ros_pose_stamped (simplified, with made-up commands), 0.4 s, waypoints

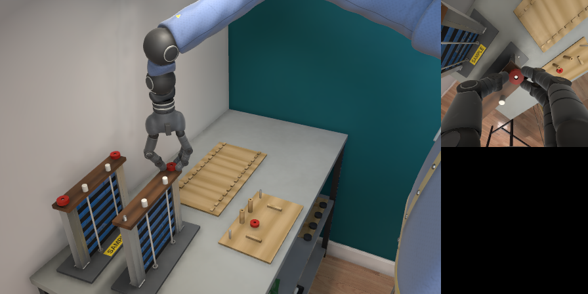R 811 -129 275, 0 0 -100, -72 -70 0, 22, tips 0 -22 176, 15 22 178, -15 23 178. Base. Camera 217 637 907, 41 -75 -52, -88 -47 -2
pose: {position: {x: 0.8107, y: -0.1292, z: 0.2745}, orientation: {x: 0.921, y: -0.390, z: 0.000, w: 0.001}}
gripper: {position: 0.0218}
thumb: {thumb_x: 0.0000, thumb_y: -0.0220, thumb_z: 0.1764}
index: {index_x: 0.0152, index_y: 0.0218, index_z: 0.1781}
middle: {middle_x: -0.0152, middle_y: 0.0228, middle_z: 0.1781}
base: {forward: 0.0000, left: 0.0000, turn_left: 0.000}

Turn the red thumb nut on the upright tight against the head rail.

pose: {position: {x: 0.8115, y: -0.1315, z: 0.2748}, orientation: {x: 0.727, y: -0.687, z: -0.001, w: 0.000}}
gripper: {position: 0.0067}
thumb: {thumb_x: 0.0000, thumb_y: -0.0148, thumb_z: 0.1744}
index: {index_x: 0.0152, index_y: 0.0166, index_z: 0.1765}
middle: {middle_x: -0.0152, middle_y: 0.0176, middle_z: 0.1768}
